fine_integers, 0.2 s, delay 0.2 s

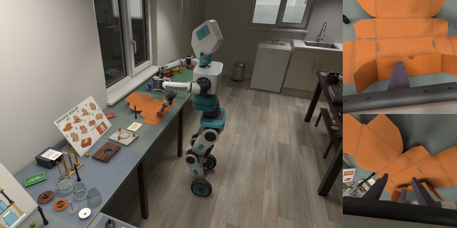R 535 -127 113, 4 60 -80, -77 -50 -41, 73. L 427 21 31, 45 -18 -88, -5 -98 18, 0. Base. Camera -145 1741 1064, 23 -83 -51, -96 -27 1
53461,-12698,11340,-22837,10848,3048,7322,42656,2127,3135,28738,-124,6859,0,0,0,0

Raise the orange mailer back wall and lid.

55465,-15615,11544,-20248,13773,4285,9321,42371,2357,2076,28878,-90,6587,27,0,4,1
